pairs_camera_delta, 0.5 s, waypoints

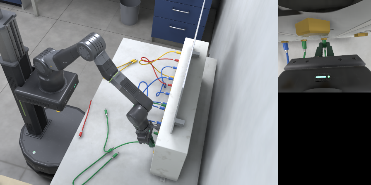R 63 258 1509, 33 69 65, -26 73 -64, 13. Base. Camera 2190, 6 -65 -76

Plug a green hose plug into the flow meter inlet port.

position x=-1 y=+0 z=+0 rotation rx=+0.1 ry=-0.1 rz=+0.0 grip=-12 | base forward=+0 left=+0 turn_left=+0.0
